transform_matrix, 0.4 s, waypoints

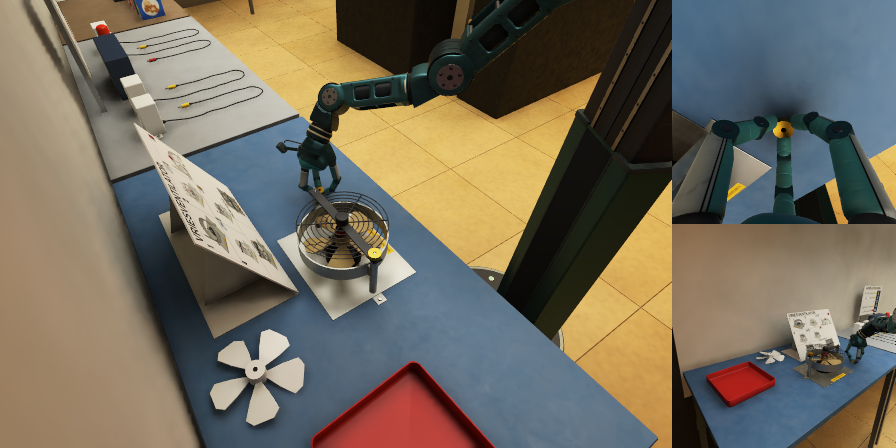R 574 -79 23, 0 0 -100, -75 -66 0, 20, tips 0 -18 152, 15 9 152, -16 9 152. Base. Camera 546 717 717, -1 -69 -72, -100 5 -4
matrix: 0.659 -0.752 -0.004 0.574 -0.752 -0.659 0.005 -0.079 -0.006 0.000 -1.000 0.023; gripper: 0.020; thumb: 0.000 -0.018 0.152; index: 0.015 0.009 0.152; middle: -0.016 0.009 0.152
base: 0.000 0.000 0.000

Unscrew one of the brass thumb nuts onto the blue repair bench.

matrix: 0.657 -0.754 0.005 0.576 -0.754 -0.657 0.000 -0.079 0.004 -0.004 -1.000 0.016; gripper: 0.022; thumb: 0.000 -0.019 0.152; index: 0.017 0.010 0.152; middle: -0.017 0.010 0.152
